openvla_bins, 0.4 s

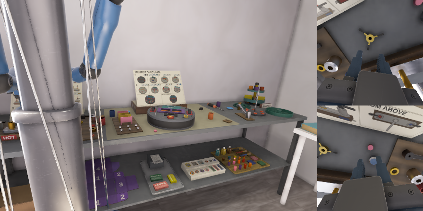R -623 8 1044, -4 96 28, 74 -16 65, 28. L -753 29 946, -4 96 27, 97 11 -23, 35. Base. Camera 422, 4 -96 -28

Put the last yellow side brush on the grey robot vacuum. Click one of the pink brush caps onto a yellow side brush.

128 169 143 128 130 129 76 127 170 145 128 130 129 96 128 128 128
